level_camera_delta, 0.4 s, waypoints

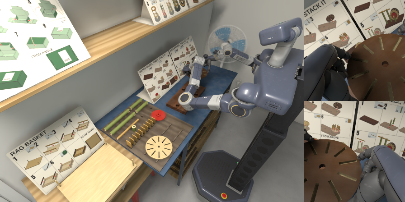R 402 789 1247, -35 90 -25, -58 0 82, 70, tips 16 -11 122, 15 104 124, 6 44 75, -10 40 66, -21 39 59. L 290 789 1168, 24 96 17, 58 -1 -81, 71, tips 11 11 122, 15 -108 123, 7 -43 74, -10 -41 66, -21 -39 59. Base. Camera 990, -2 67 74, 100 2 0

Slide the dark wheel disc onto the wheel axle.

R520499538500499500484t504503501i503488503m500500500r500500500l500500501 L526499542501500500486t505498500i503499499m500500499r500500500l500500500 B500500500
